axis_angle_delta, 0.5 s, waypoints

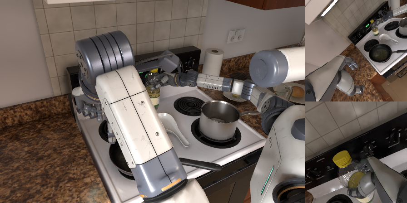R 558 -526 1075, 81 28 -51, 30 -95 -4, 64, tips 14 5 124, 20 82 125, 3 87 125, -13 89 121, -27 85 110. L 468 148 1349, 0 1 -100, -62 78 0, 57, tips 15 -11 124, 23 -83 125, 6 -83 125, -10 -40 66, -21 -40 59. Camera 283 492 1664, 21 -81 -55, -96 -28 4

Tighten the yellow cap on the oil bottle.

right position: 0.1 -1.5 -2.0; rotation: 0.01 0.10 -0.99 4.2; gripper: 5.0; thumb: 0.4 3.8 -0.6; index: 0.0 -1.9 -0.3; middle: 0.0 -1.1 -0.2; ring: 0.1 -0.5 0.0; little: 0.0 0.0 -0.1
left position: -0.1 0.1 0.0; rotation: -0.79 0.19 -0.59 0.6; gripper: 5.7; thumb: 0.0 0.0 0.0; index: 0.0 0.0 0.0; middle: 0.0 0.0 0.0; ring: 0.0 0.0 0.0; little: 0.0 0.0 -0.1
